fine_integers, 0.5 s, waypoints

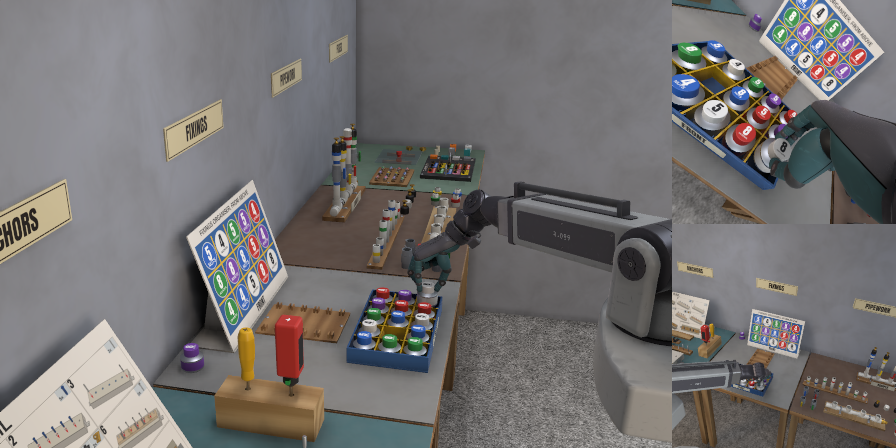R 506 -326 880, 2 2 -100, 99 14 2, 25, tips 15 27 121, 24 67 123, 6 67 123, -8 28 64, -17 31 56. Base. Camera 260 1201 1639, 28 -89 -36, -96 -29 -1
50574,-32574,87962,20571,23732,420,2494,1541,2709,12135,2391,6686,12336,627,6719,12252,-800,2847,6409,-1692,3093,5620,0,0,0

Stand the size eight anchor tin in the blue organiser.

50511,-32576,85276,20579,23725,410,1009,1693,4099,11737,2246,5766,12160,611,6135,12011,-822,2859,6223,-1578,3106,5718,-4,3,-3
